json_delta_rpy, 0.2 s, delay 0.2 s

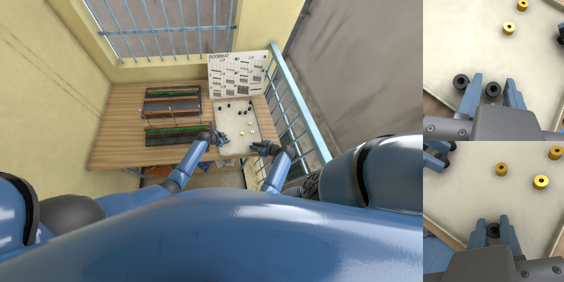R 436 -309 24, 54 45 -71, 64 -77 0, 22. L 502 -143 26, 29 -64 -71, -91 -42 0, 35. Base. Camera 92 -6 848, 44 -4 -90, -10 -100 0

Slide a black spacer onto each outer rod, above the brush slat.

{"right": {"grip": 0.00}, "left": {"grip": 0.00}}
